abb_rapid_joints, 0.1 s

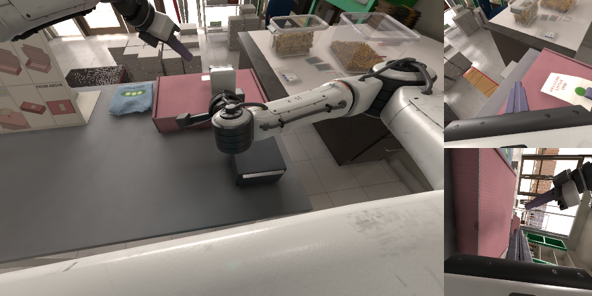R joints 80 26 -95 125 3 -101 5, 551 -68 953, 97 -4 -26, 26 -1 97, 0. L joints 102 15 -101 54 -67 51 -15, 703 4 948, 41 -49 -77, -76 -65 0, 0. Torso joints 261. Base. Head -10 56. Camera 140 -12 1218, 55 -10 -83, -18 -98 0
T_ROB_R: MoveAbsJ [80.2,25.7,-94.5,124.8,3.4,-100.8,5.3], vmax, fine, tool0;
T_ROB_R: g_MoveTo 0.1;
T_ROB_L: MoveAbsJ [101.5,14.6,-101.3,54.0,-66.5,51.2,-14.7], vmax, fine, tool0;
T_ROB_L: g_MoveTo 0.0;
Set_torso [261.5];
Set_base [0.0,0.0,0.0];
Set_head [-10.1,56.0];

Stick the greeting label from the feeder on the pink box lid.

T_ROB_R: MoveAbsJ [79.8,26.2,-94.2,122.1,4.5,-97.1,4.6], vmax, fine, tool0;
T_ROB_R: g_MoveTo 0.0;
T_ROB_L: g_MoveTo 3.8;
Set_base [-0.2,0.0,0.0];
